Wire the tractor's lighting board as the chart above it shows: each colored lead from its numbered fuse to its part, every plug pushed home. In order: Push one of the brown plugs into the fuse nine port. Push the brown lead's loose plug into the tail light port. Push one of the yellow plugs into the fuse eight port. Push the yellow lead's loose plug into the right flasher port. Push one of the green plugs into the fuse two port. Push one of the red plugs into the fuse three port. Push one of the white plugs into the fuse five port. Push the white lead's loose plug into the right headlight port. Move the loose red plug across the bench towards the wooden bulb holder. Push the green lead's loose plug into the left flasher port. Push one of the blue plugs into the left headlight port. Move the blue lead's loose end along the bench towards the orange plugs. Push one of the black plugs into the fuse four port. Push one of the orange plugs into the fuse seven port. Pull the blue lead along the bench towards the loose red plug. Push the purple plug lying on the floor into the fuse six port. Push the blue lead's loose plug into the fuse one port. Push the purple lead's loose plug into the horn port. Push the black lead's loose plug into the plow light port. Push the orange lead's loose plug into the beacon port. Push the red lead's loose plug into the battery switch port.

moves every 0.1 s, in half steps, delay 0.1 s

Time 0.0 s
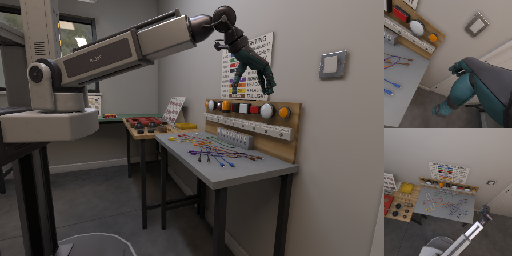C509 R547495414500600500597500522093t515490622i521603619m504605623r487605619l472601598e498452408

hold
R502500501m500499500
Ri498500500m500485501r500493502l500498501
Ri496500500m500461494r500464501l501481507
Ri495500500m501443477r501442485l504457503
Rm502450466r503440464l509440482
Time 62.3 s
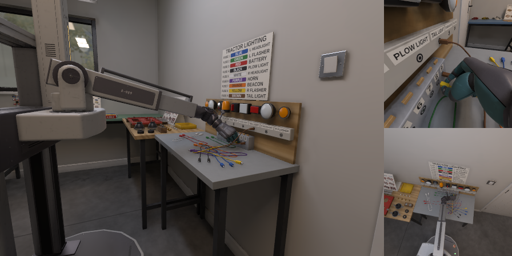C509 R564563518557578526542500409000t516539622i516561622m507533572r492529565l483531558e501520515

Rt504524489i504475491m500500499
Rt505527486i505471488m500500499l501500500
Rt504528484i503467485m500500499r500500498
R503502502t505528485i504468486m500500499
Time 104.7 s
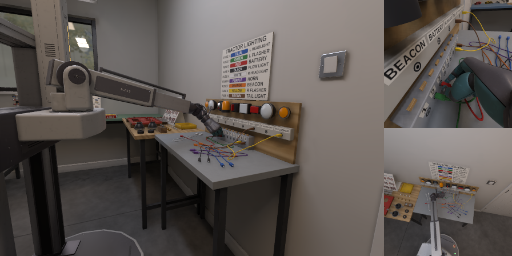C509 R549562557553577535541513410000t515539621i516560622m507532570r492529564l483531556e491518546

hold
Rt506520491i504479493
hold
R508502506i499477491
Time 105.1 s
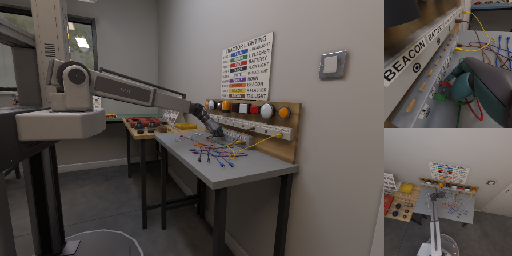C509 R549563557553577535541513410000t516539621i521560622m507532570r492529564l483531556e492518546

Rt502518492i494482493
R509500508t502517493i495483494
R505502506t503516494
R505502506t505518492i501477491
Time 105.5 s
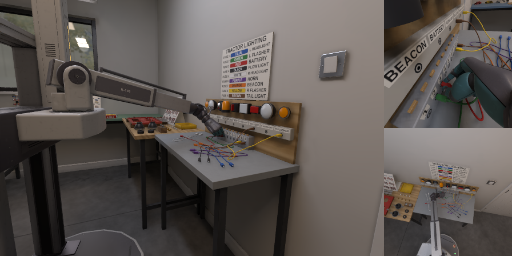C509 R550562557553577535541513410000t513539621i519560622m507532570r492529564l483531556e492518547

R508502503i502478492
Rt504518492i502479492
Rt504519492i502478492
Rt505520491i504477491
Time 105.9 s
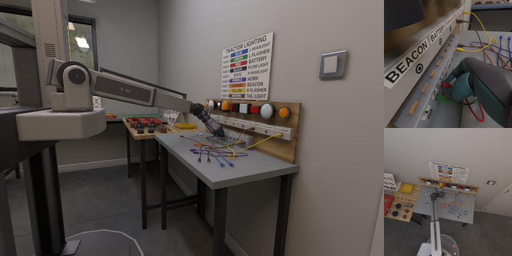C509 R550562557553577535541513410000t512539621i518560622m507532570r492529564l483531556e492518547

Rt505522489i500475490
Rt505523489
hold
R502504501t506517493i503482494r500500499
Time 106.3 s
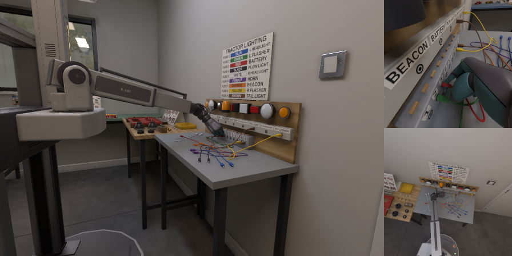C509 R550562557553577535541513410000t510539621i516560622m507532570r492529564l483531556e493518547

R500504500t502505499i501494499r500500499l500500501
R498504499t500499500i500501500r499500500l499500500
R497504498r499500500l501500500
Rt500499499r500500499l501500500
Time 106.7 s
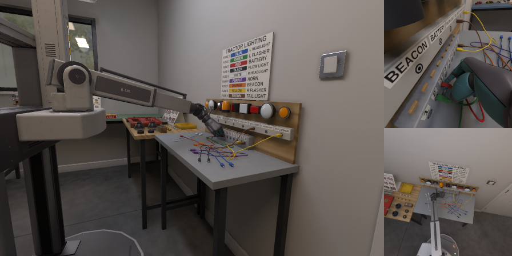C509 R550563557553577535541513410000t511537622i516561622m507532570r492529564l482531556e492518546

R497500498i499500500r501500500l501500500
R495496497t499497499i499502500
R483484493t501493500i499505500m500500503r500500503l500500505
R466470496498498499500t503494501i499505501m500502511r499501507
